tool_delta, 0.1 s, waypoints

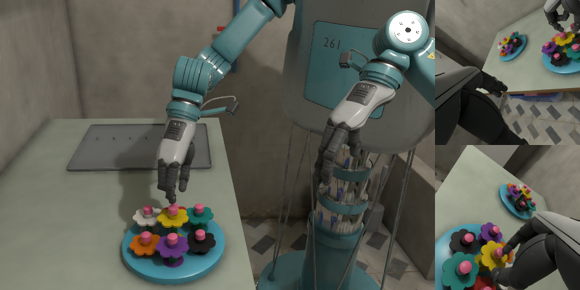R -67 394 590, 0 100 0, -36 0 -93, 14, tips 15 26 124, 15 68 125, 6 43 74. L 214 299 548, 0 100 0, 69 0 72, 96, tips 15 12 123, 21 -106 124, 4 -106 125. Base. Camera 1290, 1 44 90, 100 -2 0

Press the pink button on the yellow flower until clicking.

R500501501500500501499t500500500i500499500m500500500 L501499500 B500500500
